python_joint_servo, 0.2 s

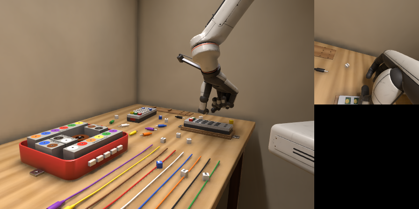R joints -35 21 123 -70 60 132, 525 142 55, 16 4 -99, 35 -94 2, 12, tips 24 43 154, 25 90 157, 9 62 103, -14 56 92, -31 56 83. Torso joints 493. Base. Camera -249 635 281, 92 -32 -21, -32 -95 3
arm.servo_j([-0.606, 0.369, 2.155, -1.214, 1.051, 2.298])
arm.gripper.move(0.012)
arm.move_thumb(0.024, 0.043, 0.154)
arm.move_index(0.025, 0.090, 0.157)
arm.move_middle(0.009, 0.062, 0.103)
arm.move_ring(-0.014, 0.056, 0.092)
arm.move_little(-0.031, 0.056, 0.083)
torso.move(0.493)
base.move(0.000, 0.000, 0.000)

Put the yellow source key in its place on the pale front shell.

arm.servo_j([-0.475, 0.426, 2.054, -1.103, 1.191, 2.184])
arm.move_middle(0.009, 0.062, 0.105)
arm.move_ring(-0.014, 0.057, 0.094)
arm.move_little(-0.030, 0.056, 0.084)
